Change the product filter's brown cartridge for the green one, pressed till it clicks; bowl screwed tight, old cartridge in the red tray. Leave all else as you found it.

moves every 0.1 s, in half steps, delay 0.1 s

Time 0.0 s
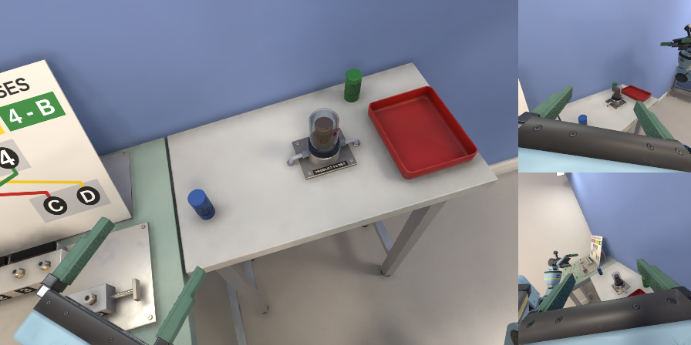C558 R584556337401508512513514598110e680615342 L456586279542507590589517457110e482636206

hold
B500497494
B500490479
B499483463
B499478455
B499479457
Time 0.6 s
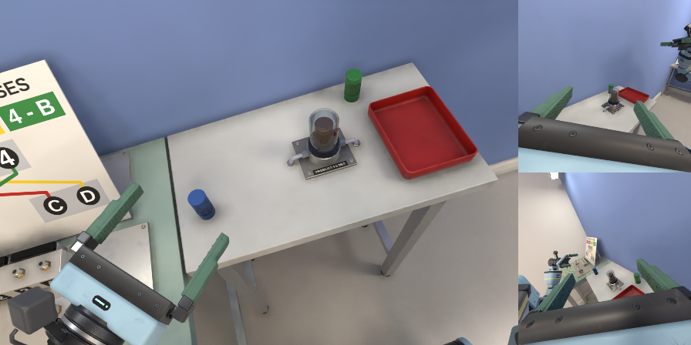C558 R597556339402508520521514597110e690615339 L465586292549507587585517450110e485636214

B500486470
hold
hold
hold
hold
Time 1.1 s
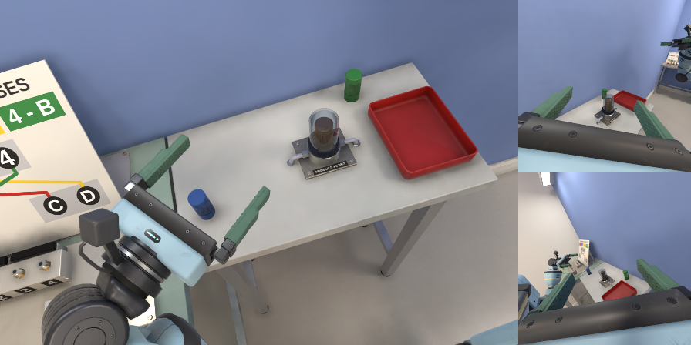C558 R609556341404508526527514595110e705615333 L474586304555507583581517445110e489636227

hold
hold
hold
L507506509495500507500
L517512521487500516497
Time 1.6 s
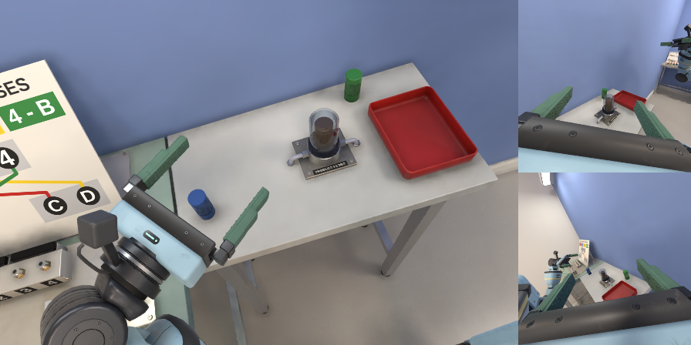C558 R609556341404508526527514595110e705615333 L475586304555507583581517445110e489636227

L524516528482502523500
L525518533479502527500
L526520535477502528500
L526522535475504528496
L526522535475504528500
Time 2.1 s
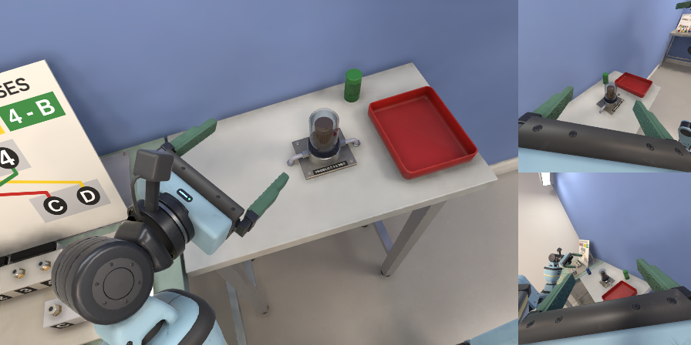C558 R609556341404508526527514595110e705615333 L482591312552535578575525439103e483628225

L526520535477504528500
L524518535477506528500
L525518533477506527497
L527518533475506526500
L525518531477508527500
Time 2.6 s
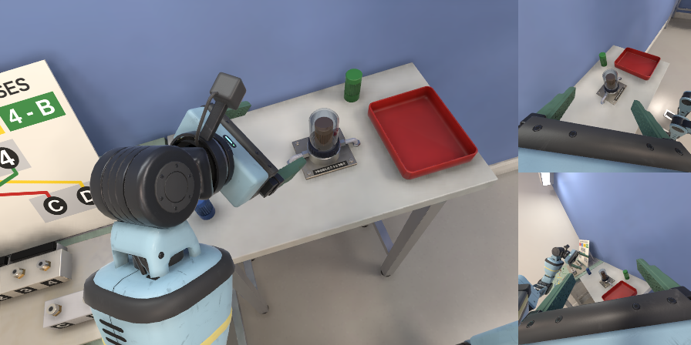C558 R609556341404508526527514595110e705615333 L489597322542564564564528429100e472611226

L518512523482506519500
L513508517488504512500
L510506514490504510500
L510506512490504510497
L510506512490504510500
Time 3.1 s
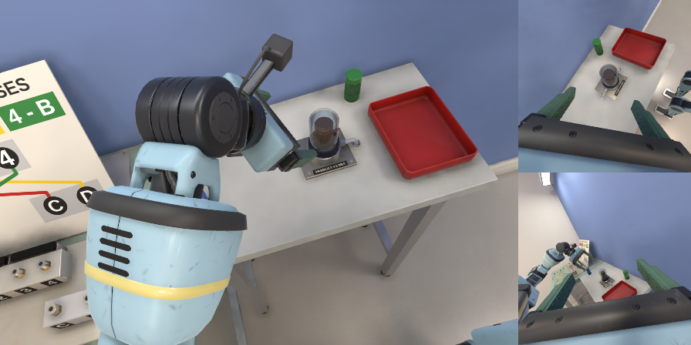C558 R609556341404508526527514595110e705615333 L493600327534579551555527421100e466586228

L511508516488504512496
L515510521483506513500
L520512524481508515500e524398559
L522514528479508519500e528416576
L525514531476510522497
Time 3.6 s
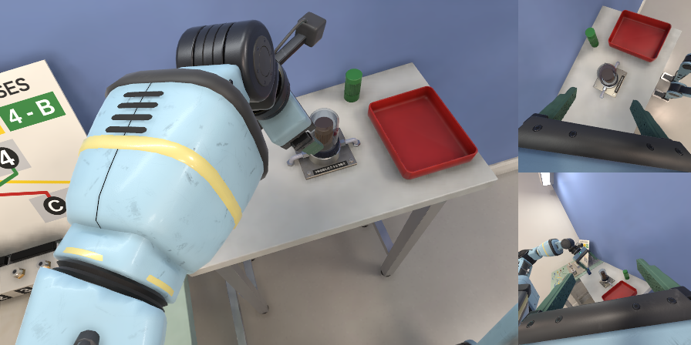C558 R609556341404508526527514595110e705615333 L497603332524590536548522415096e470549234

L527514531474512522500
L527514531472512522500
L525514531472510522500
L524514528474510520497e546478589
L518510523479510515500e528502572
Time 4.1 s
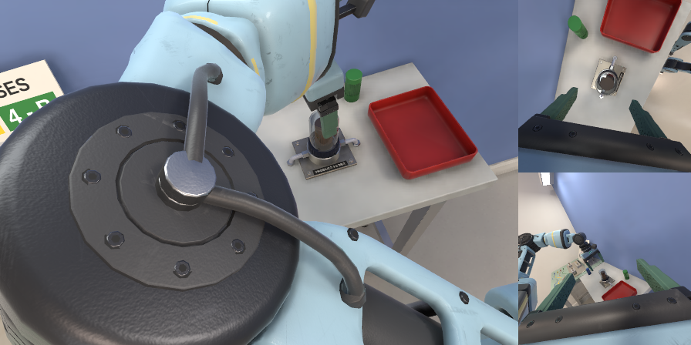C558 R609556341404508526527514595110e705615333 L504607341506599510535507407090e483530260

L513508517484506509500e516510549
L507504509e508506526
L502500502498502502500e501504508
hold
hold
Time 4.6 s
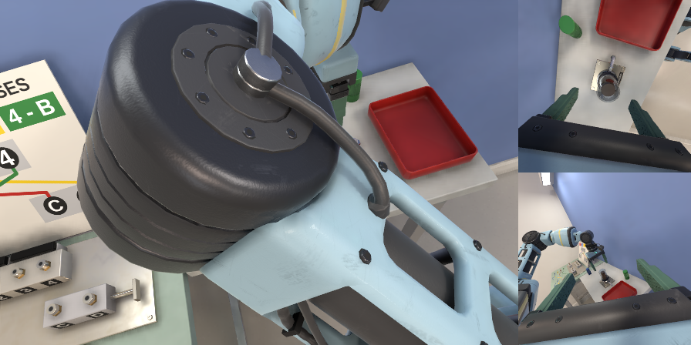C558 R609556341404508526527514595110e705615333 L507608344500600500530500405090e487531272

hold
hold
L498500500
hold
L498500500
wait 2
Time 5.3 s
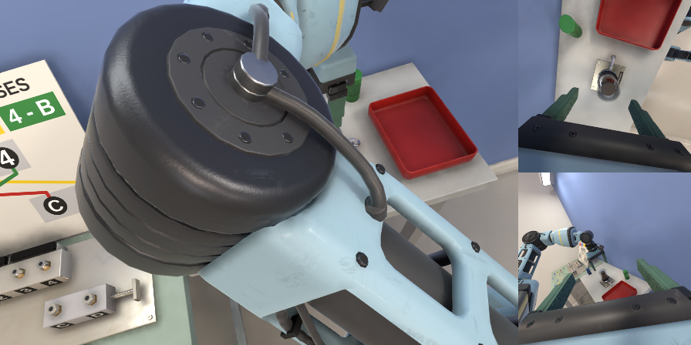C558 R609556341404508526527514595110e705615333 L506608344500600500530500405090e487531272

L500502498500500500496
L503514494500506500500e490514498
L503530492500514500487e480528499
L503548492500522502500e481532505
L503558494500528502490
L503564496500530500500
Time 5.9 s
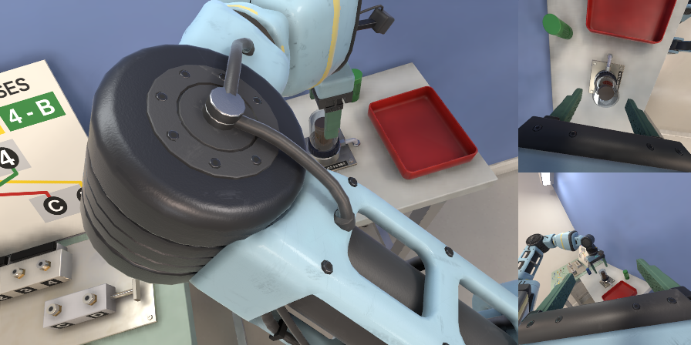C558 R609556341404508526527514595110e705615333 L507616342500600500518500402070e484536272

L500562498500530500495
L500552500500524500500
L500536500500522500500
L500518500500540500500
L500504500500560500500
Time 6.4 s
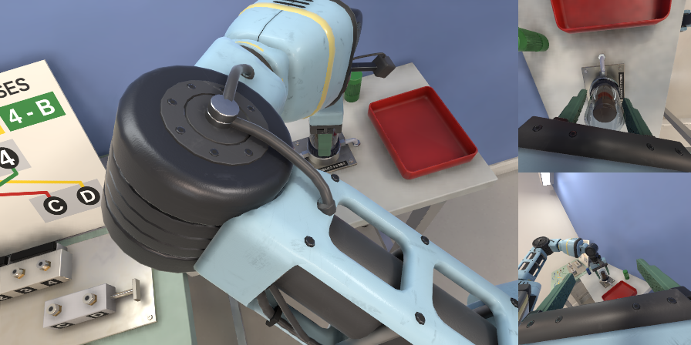C558 R609556341404508526527514595110e705615333 L507629341499600500492500400062e482542276

L500500500500572500500
L500500500500574500500
L500500500500574500500
L500500500500568500500
L500500500500542500500
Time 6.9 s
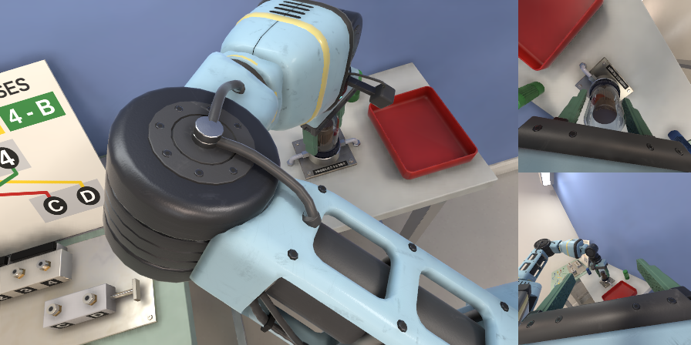C558 R609556341404508526527514595110e705615333 L507629341500600500431500428062e480545275

hold
L500500500500502500500
L500500500500500500474
hold
hold
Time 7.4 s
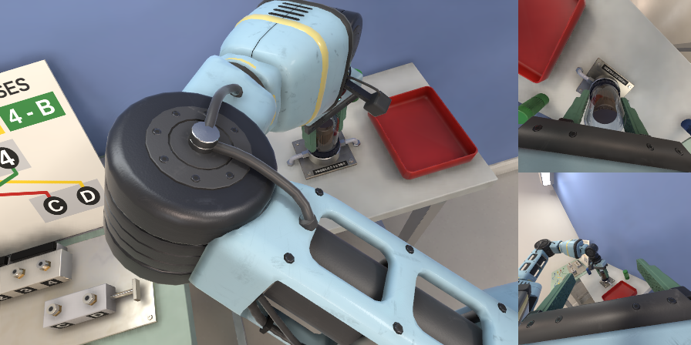C558 R609556341404508526527514595110e705615333 L507629341500600500423500437050e480546275

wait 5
L502500502
hold
hold
L502500502500462500500
L500500500500424500500
L500500500500408500500
L500500500500406498500
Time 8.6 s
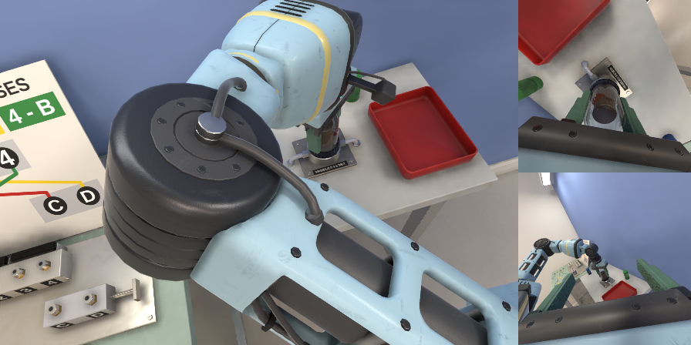C558 R609556341404508526527514595110e705615333 L507629341500600500449500414049e481545275

L502500500500408498500e506490501
L502500500502410498500
L502500500502410498500
L502500500502408498500
L502500500502408498500
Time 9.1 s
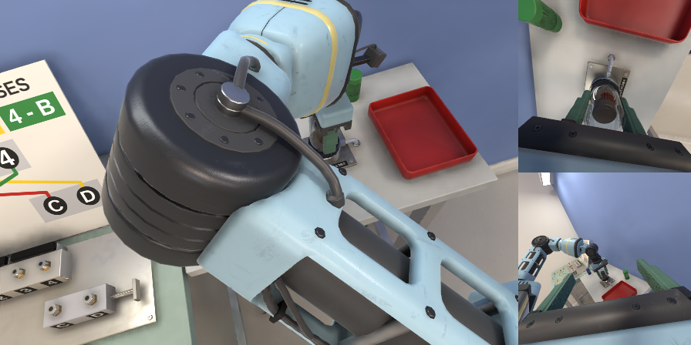C558 R609556341404508526527514595110e705615333 L507629341499600499533500406049e484541276

L502500500502416500500
L502500500502448500500
hold
hold
hold
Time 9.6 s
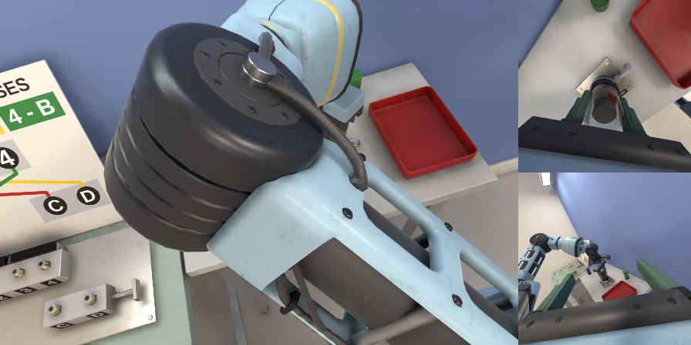C558 R609556341404508526527514595110e705615333 L507629341500600499574499433049e486537277

L500500500502500500510
hold
hold
hold
L500502500502526500500
L500500500500568500500
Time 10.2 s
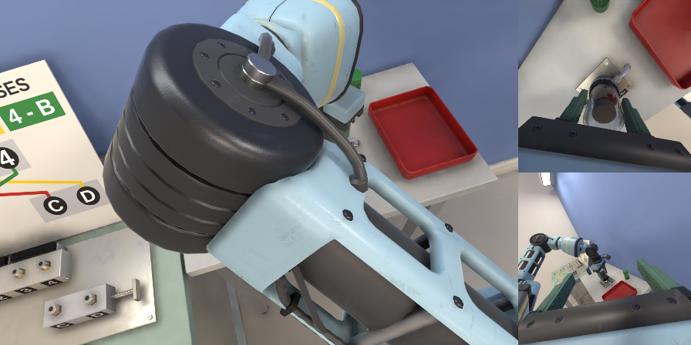C558 R609556341404508526527514595110e705615333 L507629341500600500574500433059e486537277

L500500500500598500500
L500500500500608500500
L500500500500608500500
L500500500498608502500
L500500500498608502500
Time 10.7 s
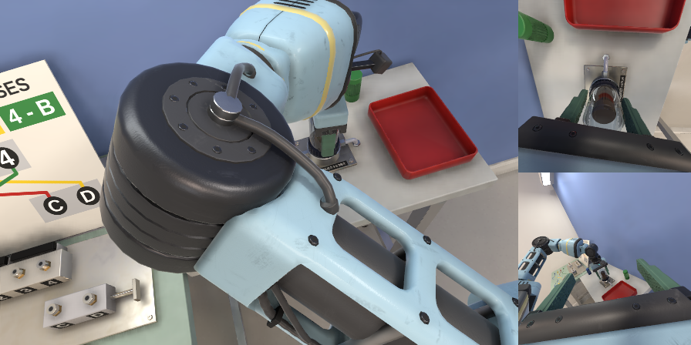C558 R609556341404508526527514595110e705615333 L507629341500600500499500400059e482542275

L500500502500606500500
L500500500500606500500
L498500500500608500500
L500500500500608500500
L500502500498608502500e490520498
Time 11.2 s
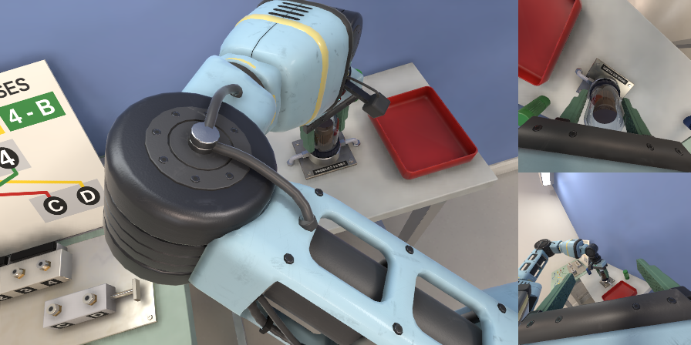C558 R609556341404508526527514595110e705615333 L507629341500600501414500449059e480547274

L500500500498608502500
L500500500500608500500
L500500500500608500500
L500500500500608502500
L500500502500606502500
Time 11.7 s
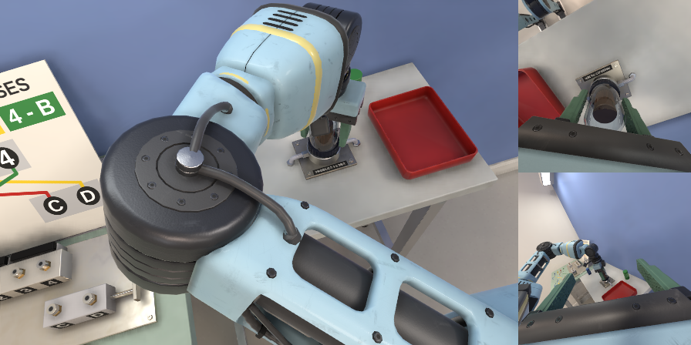C558 R609556341404508526527514595110e705615333 L507629341500600500412500547059e477551274

L500500500500606500500
L500500500498608500500e494516499
L500500500500608502500
L500500500500608502500
L500500500500608500500
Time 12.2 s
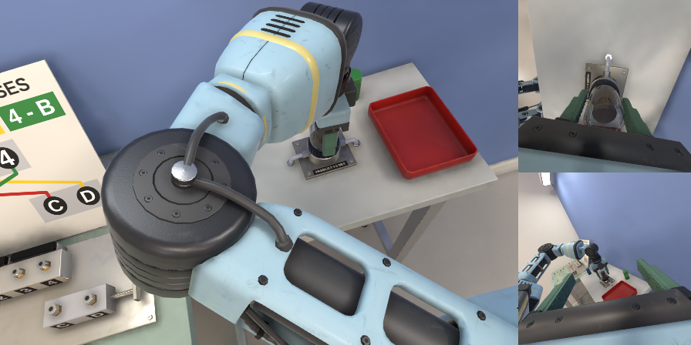C558 R609556341404508526527514595110e705615333 L507629342500600500493500600059e476554274

L500500500498608500500
L500500500500608502500
L500500500500608502500e496512499
L500500500500608500500
L500500500498608500500
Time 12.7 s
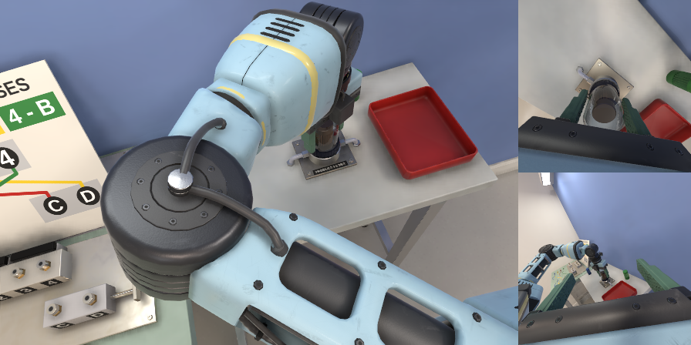C558 R609556341404508526527514595110e705615333 L507629341499600500582500558059e475556274

L500498502500608500500
L500500500500582500500
L500502500500540500500
L500500500
hold
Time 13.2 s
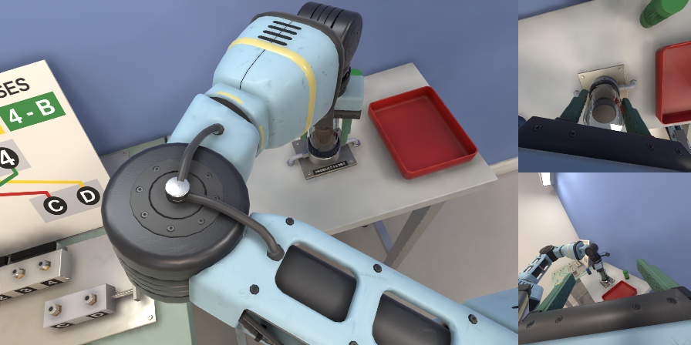C558 R609556341404508526527514595110e704615333 L507629342500600500599500483059e475557273

L500500500500498500477
hold
hold
hold
L500500500500476500500
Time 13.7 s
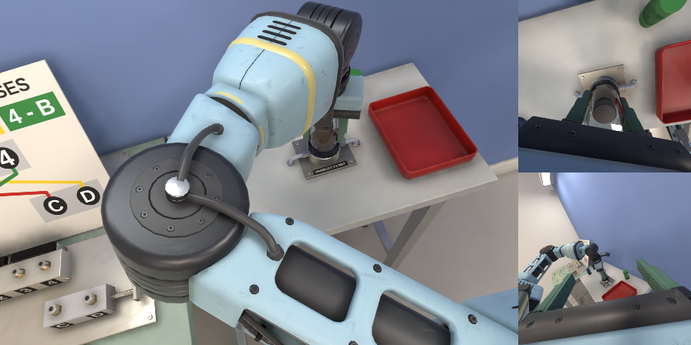C558 R609556341404508526527514595110e704615333 L507629342500600500599500483049e475557273

L500500500500432500500e500504502
L500500500500400500500
L500500500500392500500
L500500500500392500500
L502500500502390500500
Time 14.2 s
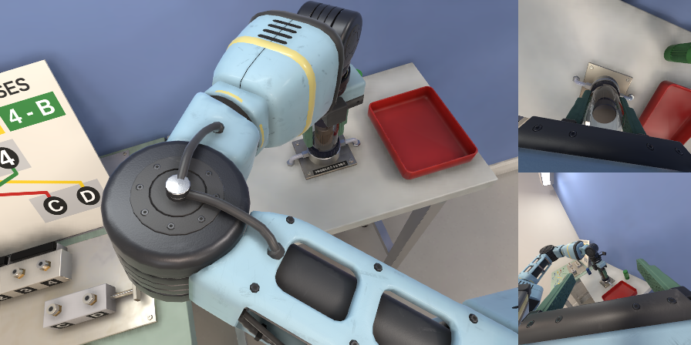C558 R609556341404508526527514595110e705615333 L507629342500600500589500546049e475557274

L502500500502390498500
L502500500502390498500e502494500
L502500500502390500500
L502500500502390500500
L502500502502392500500e500496498
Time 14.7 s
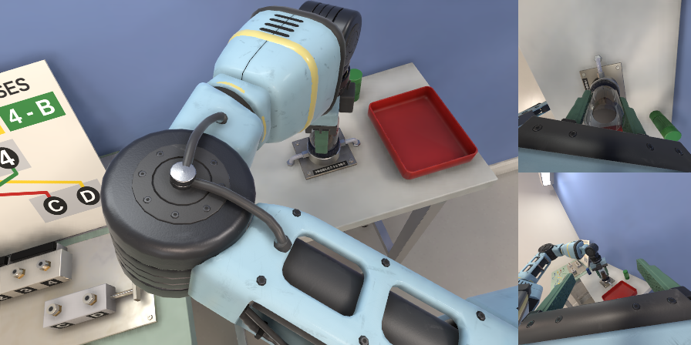C558 R609556341404508526527514595110e705615333 L507629341500600499506501600049e476554274

L502500502504392501500
L502500502504390501500
L502500502504390501500
L502500502504390501500
L501500504504390501500
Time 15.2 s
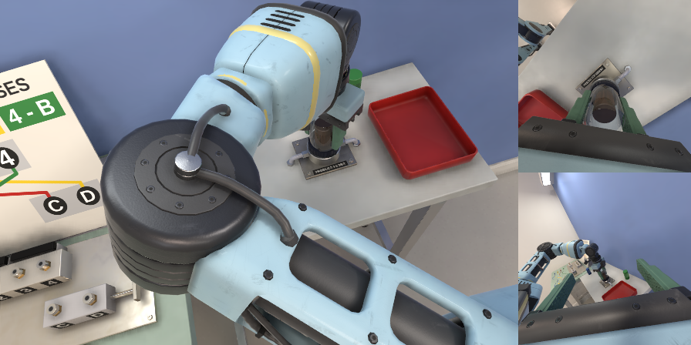C558 R609556341404508526527514595110e705615333 L507629341500600499417501556049e477551274

L501500504504390503500
L499500504504392503500
L499500504504392503500e504492501
L499500504502390502500
L499500504502390502500
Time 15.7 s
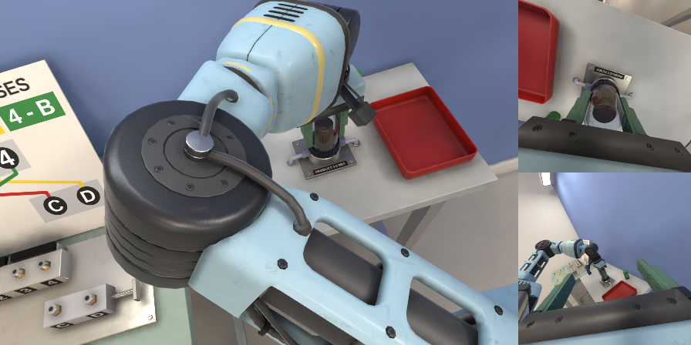C558 R609556341404508526527514595110e705615333 L507629341501600499410501457049e479548274

L500500502502390502500
L498500502502390502500
L498500502502390502500
L498500502502390502500
L498500502500390502500
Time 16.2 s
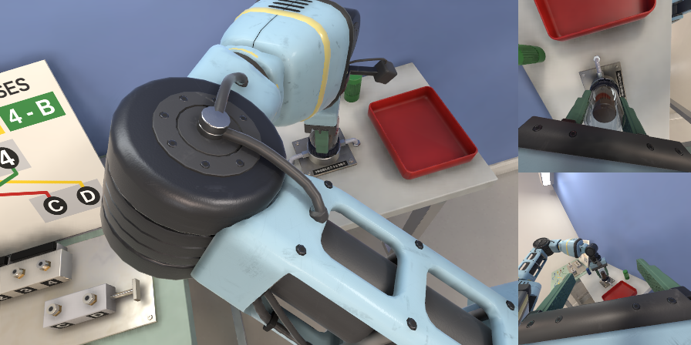C558 R609556341404508526527514595110e705615333 L508629341501600500491500400049e482543275

L498500500500392502500
L498502500500390502500
L498502500500416502500
L498502500500460502500
hold
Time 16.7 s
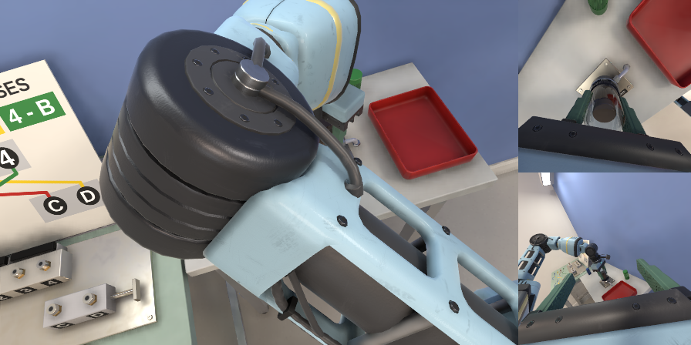C558 R609556341404508526527514595110e705615333 L507629342501600500576500435049e486537276

hold
L500502498500500502510
hold
hold
hold
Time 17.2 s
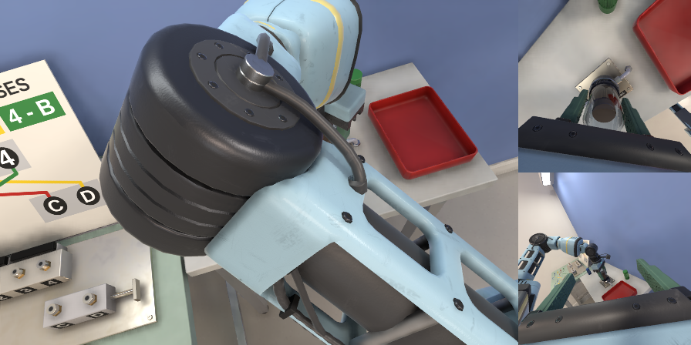C558 R609556341404508526527514595110e705615333 L507629341500600500579500439059e486537277

L500498502500508500500
L500500502500546500500
L500500500500586500500
L500500500500606502500
L500500500500610502500
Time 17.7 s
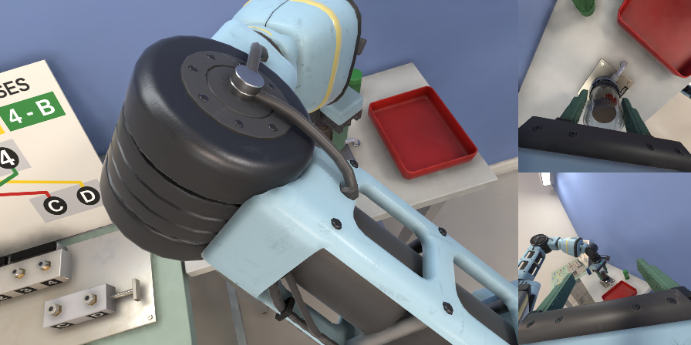C558 R609556341404508526527514595110e705615333 L507629342500600500555500416059e485539276

L500500500498610500500
L498500500498608500500
L498500500500608500500
L500500500500610500500
L502500500500610502500e488522498
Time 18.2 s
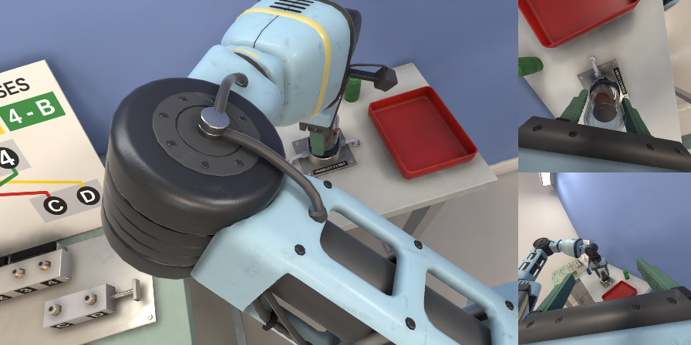C558 R609556341404508526527514595110e705615333 L507629342500600500456500410059e481544275

L500500502500608502500
L500500500498608500500
L500500500498610500500
L500500500500610502500
L500500500500608502500
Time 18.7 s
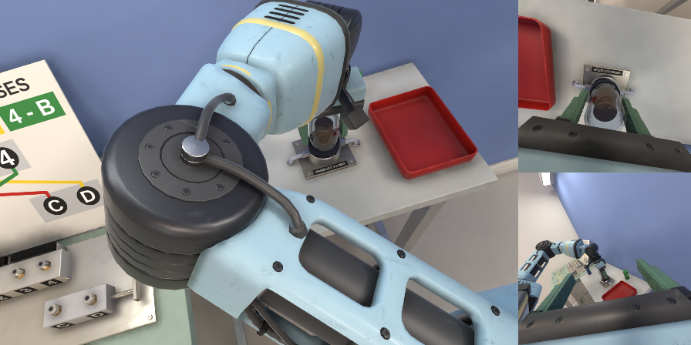C558 R609556341404508526527514595110e705615333 L507629342500600500400500492059e478549274

L500500500500610500500
L500500500498610500500e492516497
L500500500500608502500
L500500500500608500500
L500500500498610500500
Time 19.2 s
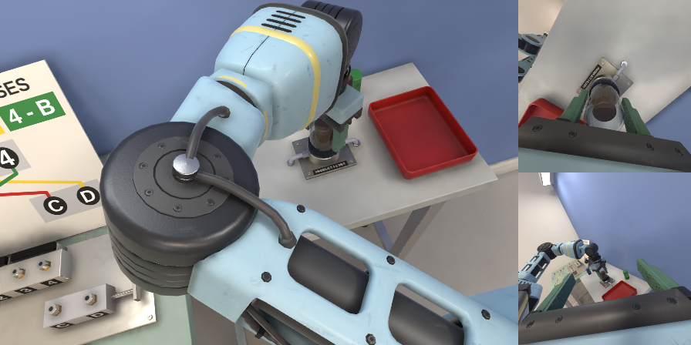C558 R609556341404508526527514595110e705615333 L507629342500600500442500582059e477552274

L500500500500610502500
L500500500500610502500e494516499
L500500500500608500500
L498502500500608500500
L500500500500610502500
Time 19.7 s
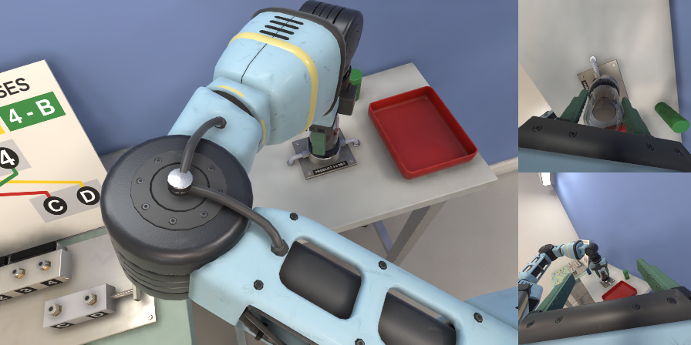C558 R609556341404508526527514595110e705615333 L507629342500600500541500591059e476556273

L502500500500610502500
L502500500498610500500
L500500500498608500500e496512499
L498500500500600500500
L498502500500564500500
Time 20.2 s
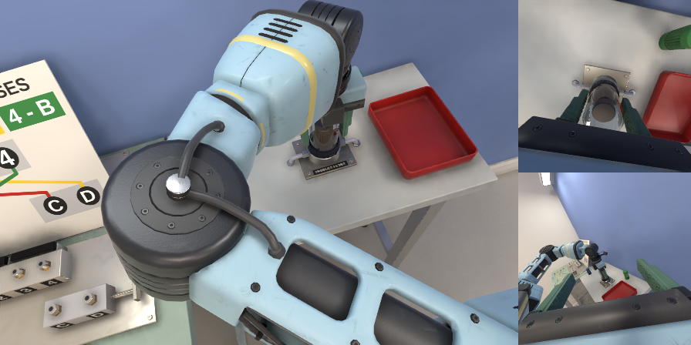C558 R609556341404508526527514595110e705615333 L507629342500600500599500512059e475557273

hold
L502500500500504500500
L500500500500500500477
hold
hold
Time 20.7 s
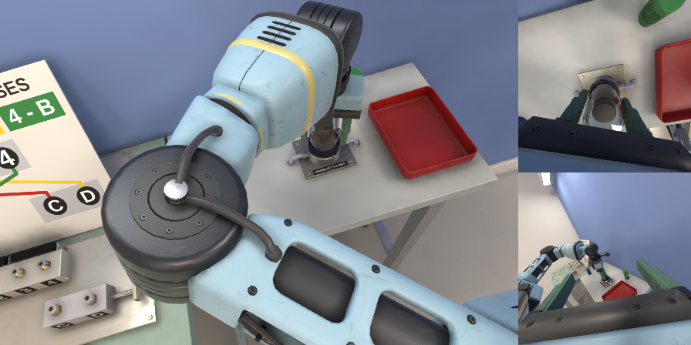C558 R609556341404508526527514595110e705615333 L507629341500600500599500483059e475558273

hold
L500500500500492500500
L500500500500454500500
L500500500500412500500
L500498500502394500500e502496500
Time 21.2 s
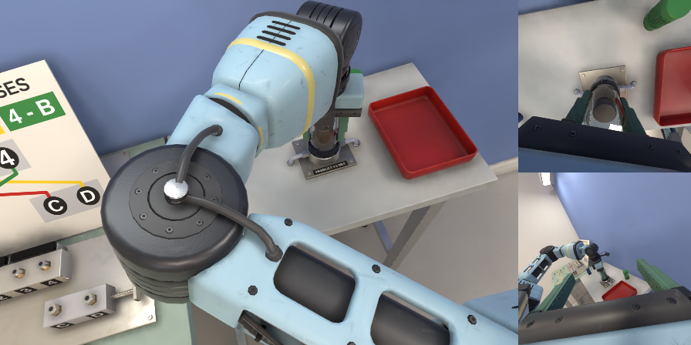C558 R609556341404508526527514595110e705615333 L507629341500600500600500498049e475557273

L500498500502392500500
L500498500502390500500
L502498500502390500500
L502500500502390500500
L502500500502392500500e500494498
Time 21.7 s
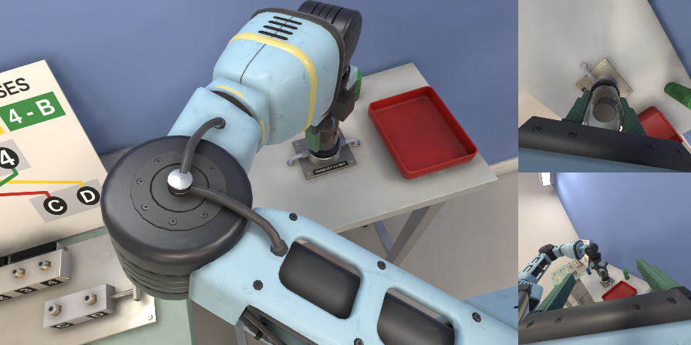C558 R609556341404508526527514595110e704615333 L507629341500600499554501584049e476555274

L502500500502392500500
L502498502502390500500
L502500502502390500500
L502500502504392501500
L502500502504392501500e502492498
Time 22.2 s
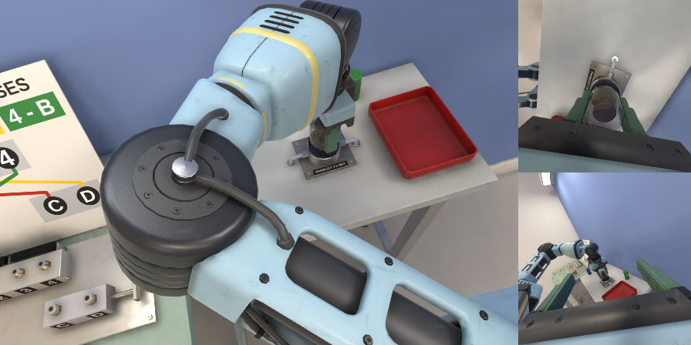C558 R609556341404508526527514595110e705615333 L507629341500600499455501589049e477552274

L502500502504390501500
L502500502502390502500
L500500502502390502500
L500500502502390502500e504490501
L500500502502390502500
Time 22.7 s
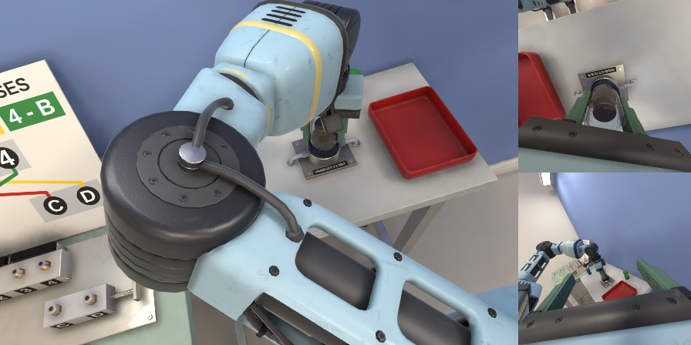C558 R609556341404508526527514595110e705615333 L507629341501600499400501507049e478549274

L500500502502390502500
L500500502502390502500
L500500502502392502500
L500500502502392502500
L500500502502390502500
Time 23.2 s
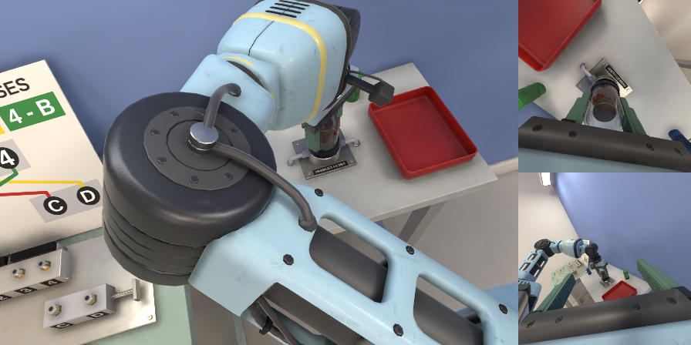C558 R609556341404508526527514595110e705615333 L507628341501600500443500418049e480545275

L500500502500390502500
L500500500500390502500e511484504
L500500500500390502500
L500500500500392502500
L500500500500398502500
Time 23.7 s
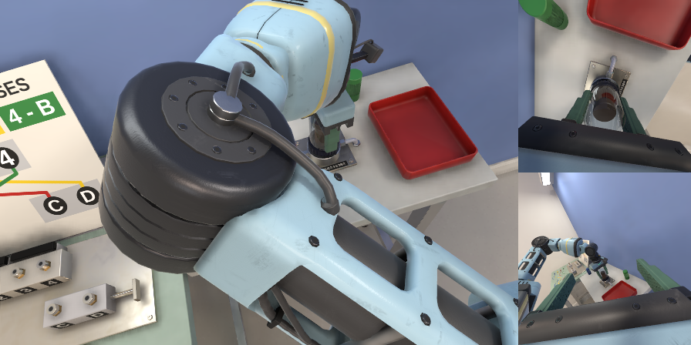C558 R609556341404508526527514595110e705615333 L507628342501600500542500409049e483541275

L500500500500436502500
hold
hold
L500500500500500502500
hold
L500500500500500502510
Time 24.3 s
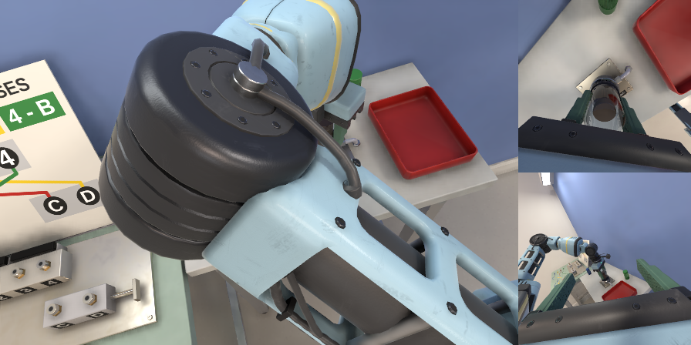C558 R609556341404508526527514595110e705615333 L507628342500600500579500439049e486537276

hold
hold
hold
L500500500500508500500
L500500500500546500500
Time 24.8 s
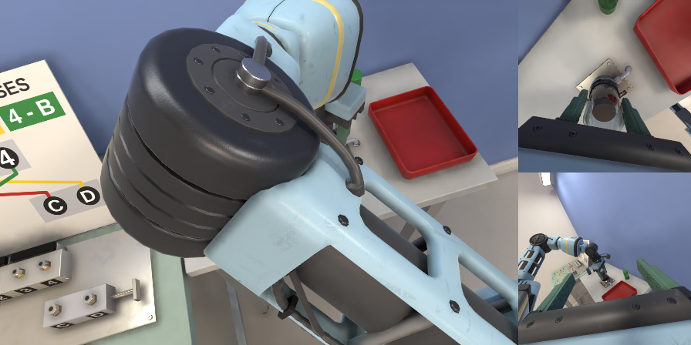C558 R609556341404508526527514595110e705615333 L507628342500600500579500439059e486537277

L500500500500586500500
L500500500500604500500
L498500500498608500500
L500500500498610502500
L500500500500610500500
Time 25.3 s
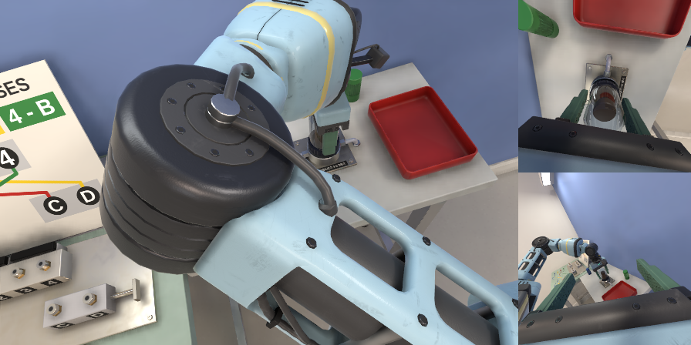C558 R609556341404508526527514595110e705615333 L507628342500600500507500400059e482542275

L500500500500608500500
L498500500500608500500
L500500500500610500500
L500500500500610502500
L500500500498608502500
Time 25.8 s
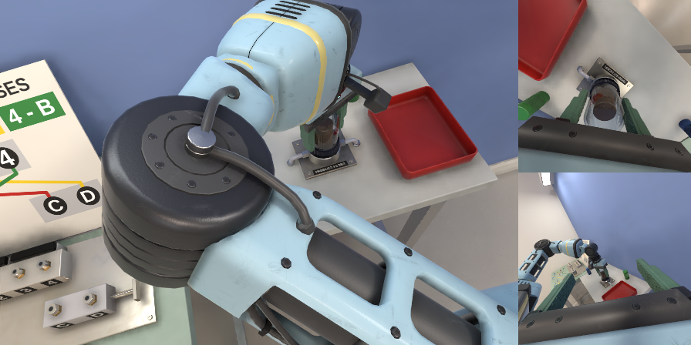C558 R609556341404508526527514595110e705615333 L507628342500600501417500444059e479546274

L500500500498608502500e492520501
L500500500500610500500
L500502500500610500500
L500500500500610500500
L502500500498608502500
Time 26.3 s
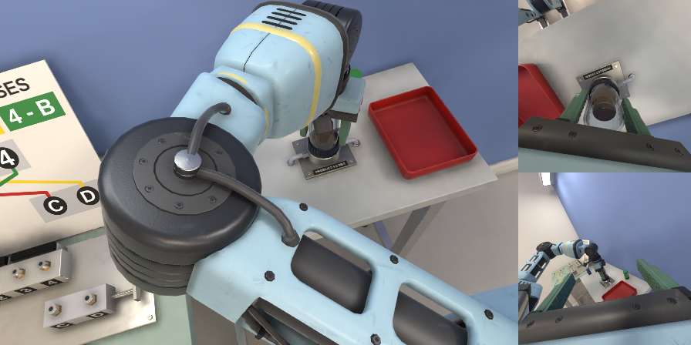C558 R609556341404508526527514595110e705615333 L507628341500600500409500542059e477551274

L500500500500608502500
L500500502500610500500
L500500500498610500500e494516499
L500500500500608502500
L500500500500608502500
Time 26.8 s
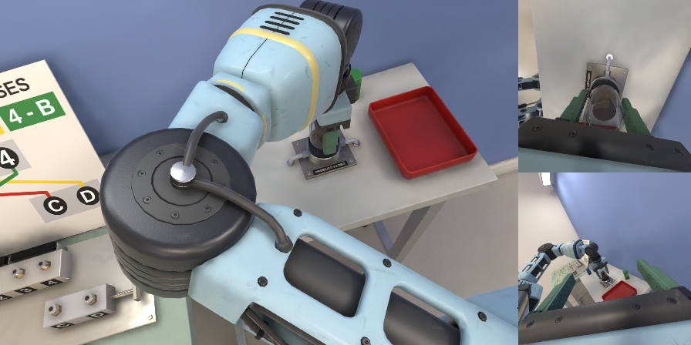C558 R609556341404508526527514595110e705615333 L507628342500600500489500599059e476554274

L500500500500610500500
L500500500500610500500
L500500500500610500500
L500500500500608502500e496516501
L500500500500608502500
